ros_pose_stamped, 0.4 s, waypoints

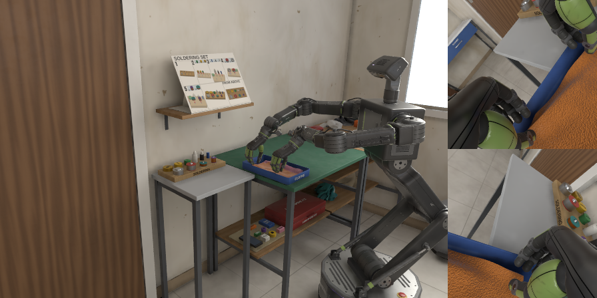R 612 -215 52, -1 -1 -100, 94 34 -1, 18, tips 15 30 125, 21 63 125, 4 63 125, -13 63 121, -28 65 110. L 519 -88 53, 10 2 -100, -98 -18 -10, 17, tips 15 -31 125, 21 -63 126, 4 -63 126, -13 -63 121, -27 -65 109. Base. Camera 972 1560 711, -10 -95 -31, -99 11 0
right_pose: {position: {x: 0.6121, y: -0.2149, z: 0.0523}, orientation: {x: -0.574, y: -0.819, z: 0.007, w: 0.002}}
right_gripper: {position: 0.0177}
right_thumb: {thumb_x: 0.0152, thumb_y: 0.0304, thumb_z: 0.1247}
right_index: {index_x: 0.0208, index_y: 0.0630, index_z: 0.1253}
right_middle: {middle_x: 0.0039, middle_y: 0.0634, middle_z: 0.1254}
right_ring: {ring_x: -0.0126, ring_y: 0.0629, ring_z: 0.1215}
right_little: {little_x: -0.0281, little_y: 0.0652, little_z: 0.1096}
left_pose: {position: {x: 0.5191, y: -0.0881, z: 0.0531}, orientation: {x: -0.769, y: 0.637, z: -0.029, w: 0.040}}
left_gripper: {position: 0.0174}
left_thumb: {thumb_x: 0.0153, thumb_y: -0.0306, thumb_z: 0.1245}
left_index: {index_x: 0.0207, index_y: -0.0630, index_z: 0.1257}
left_middle: {middle_x: 0.0037, middle_y: -0.0630, middle_z: 0.1257}
left_ring: {ring_x: -0.0127, ring_y: -0.0628, ring_z: 0.1215}
left_little: {little_x: -0.0272, little_y: -0.0651, little_z: 0.1094}
base: {forward: 0.0000, left: 0.0000, turn_left: 0.000}

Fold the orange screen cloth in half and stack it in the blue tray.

right_pose: {position: {x: 0.6169, y: -0.2123, z: 0.0666}, orientation: {x: -0.574, y: -0.819, z: -0.007, w: -0.005}}
right_gripper: {position: 0.0170}
right_thumb: {thumb_x: 0.0152, thumb_y: 0.0306, thumb_z: 0.1239}
right_index: {index_x: 0.0207, index_y: 0.0634, index_z: 0.1257}
right_middle: {middle_x: 0.0038, middle_y: 0.0627, middle_z: 0.1254}
right_ring: {ring_x: -0.0126, ring_y: 0.0630, ring_z: 0.1215}
right_little: {little_x: -0.0280, little_y: 0.0646, little_z: 0.1096}
left_pose: {position: {x: 0.5284, y: -0.0822, z: 0.0676}, orientation: {x: -0.768, y: 0.636, z: -0.047, w: 0.062}}
left_gripper: {position: 0.0169}
left_thumb: {thumb_x: 0.0153, thumb_y: -0.0312, thumb_z: 0.1247}
left_index: {index_x: 0.0207, index_y: -0.0629, index_z: 0.1257}
left_middle: {middle_x: 0.0036, middle_y: -0.0624, middle_z: 0.1256}
left_ring: {ring_x: -0.0127, ring_y: -0.0629, ring_z: 0.1215}
left_little: {little_x: -0.0271, little_y: -0.0653, little_z: 0.1094}
base: {forward: 0.0000, left: 0.0002, turn_left: 0.001}
